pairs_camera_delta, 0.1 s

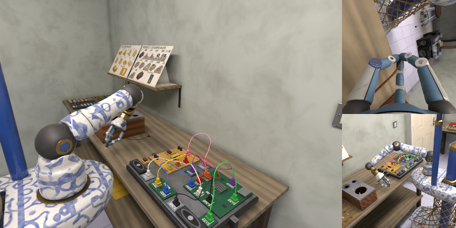R -344 158 1075, -42 86 -29, -91 -42 8, 1, tips 0 -8 147, 10 3 148, -4 6 145. Base. Camera 588, 2 -94 -33

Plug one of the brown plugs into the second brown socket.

position x=+7 y=-39 z=-11 rotation rx=+10.4 ry=+2.7 rz=-6.9 grip=-1 thumb thumb_x=+0 thumb_y=+1 thumb_z=+0 index index_x=-7 index_y=-1 index_z=-3 middle middle_x=+3 middle_y=-4 middle_z=-2 | base forward=+0 left=+0 turn_left=+0.0
